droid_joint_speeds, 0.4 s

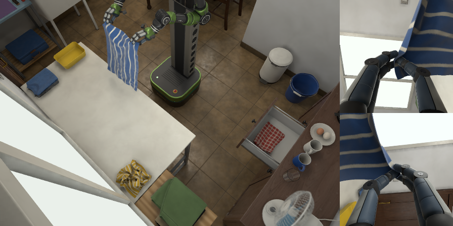R joints -4 -21 142 12 -73 -12, 501 -137 723, 95 31 1, 0 -1 100, 0, tips 0 -4 145, 12 2 147, -12 3 147. L joints -14 -21 142 -2 -71 2, 502 122 723, 98 -21 1, 1 0 -100, 0, tips 0 6 146, 12 -4 148, -12 -2 146. Torso joints 842. Base. Camera 1056 995 1827, -29 -31 -91, -68 73 -3

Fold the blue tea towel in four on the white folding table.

[0.00, -0.01, 0.01, 0.00, 0.00, 0.00, 1.00, 0.000, 0.000, 0.000, 0.000, 0.000, 0.000, 0.000, 0.000, 0.000, -0.01, -0.01, 0.01, -0.01, 0.00, 0.01, 1.00, 0.000, 0.000, 0.000, 0.000, 0.000, 0.000, 0.000, 0.000, 0.000, 0.000, -0.030, 0.002, 0.000]
